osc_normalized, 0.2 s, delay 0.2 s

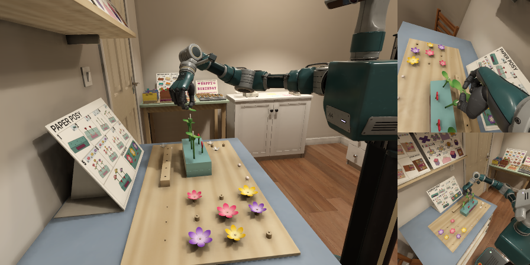R 586 -82 229, -13 6 -99, 41 91 1, 3, tips 18 33 106, 19 59 108, 7 44 68, -10 41 61, -22 40 56. Base. Camera 490 691 404, 7 -94 -32, -100 -7 -3

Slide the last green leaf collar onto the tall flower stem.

[0.001, -0.011, 0.005, 0.005, -0.005, 0.011, 0.99, 0.000, 0.000, 0.000, 0.000, 0.000, 0.000, 0.000, 0.000, 0.000, 0.000, 0.000, 0.000, 0.000, 0.000, 0.000, 0.000, 0.000, 0.000]
